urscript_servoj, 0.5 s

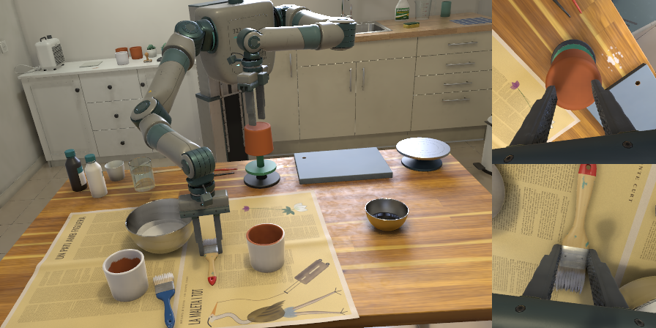R joints 54 47 -48 56 -119 85 30, 686 -564 15, 4 -3 -100, -48 -88 0, 39. L joints 89 -11 -85 95 -91 95 -49, 433 -205 235, 0 1 -100, -43 90 1, 52. Torso joints 708. Base. Camera 1591 -987 731, -77 48 -43, 56 82 -9
servoj([0.9416, 0.8127, -0.8426, 0.9807, -2.0761, 1.4845, 0.5219]) # right
rq_move(178) # right
servoj([1.5500, -0.1849, -1.4893, 1.6518, -1.5839, 1.6634, -0.8608]) # left
rq_move(151) # left
set_torso([0.708])
set_base([0.000, 0.000, 0.0000])

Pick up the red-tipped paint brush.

servoj([0.9072, 0.8050, -0.6999, 1.0291, -2.1478, 1.5671, 0.5126]) # right
rq_move(255) # right
servoj([1.5511, -0.1849, -1.4882, 1.6525, -1.5829, 1.6643, -0.8601]) # left
set_base([0.000, 0.000, 0.0001])
